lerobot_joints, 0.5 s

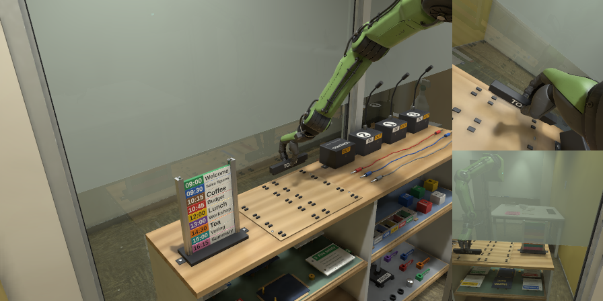R joints -52 55 65 -29 131, 31 -687 72, 0 -8 -100, -1 -100 8, 14, tips 15 32 124, 24 61 126, 7 61 125, -10 41 57. Torso joints 869. Base. Camera 913 247 698, -50 -76 -41, -82 57 -7
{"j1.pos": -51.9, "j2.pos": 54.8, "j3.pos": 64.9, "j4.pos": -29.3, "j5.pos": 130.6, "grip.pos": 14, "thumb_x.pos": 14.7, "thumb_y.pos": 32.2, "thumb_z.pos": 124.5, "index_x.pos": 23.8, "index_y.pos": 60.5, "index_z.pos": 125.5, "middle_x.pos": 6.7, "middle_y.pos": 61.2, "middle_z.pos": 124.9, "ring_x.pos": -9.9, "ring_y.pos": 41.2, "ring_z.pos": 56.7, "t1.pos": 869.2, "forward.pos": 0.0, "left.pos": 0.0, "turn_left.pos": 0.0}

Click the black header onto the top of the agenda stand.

{"j1.pos": -53.7, "j2.pos": 55.9, "j3.pos": 66.6, "j4.pos": -29.9, "j5.pos": 132.4, "grip.pos": 0, "thumb_x.pos": 16.8, "thumb_y.pos": 44.3, "thumb_z.pos": 120.5, "index_x.pos": 22.7, "index_y.pos": 55.0, "index_z.pos": 123.6, "middle_x.pos": 6.3, "middle_y.pos": 56.7, "middle_z.pos": 122.9, "ring_x.pos": -9.9, "ring_y.pos": 42.4, "ring_z.pos": 55.6, "t1.pos": 869.2, "forward.pos": 0.0, "left.pos": 0.0, "turn_left.pos": 0.0}
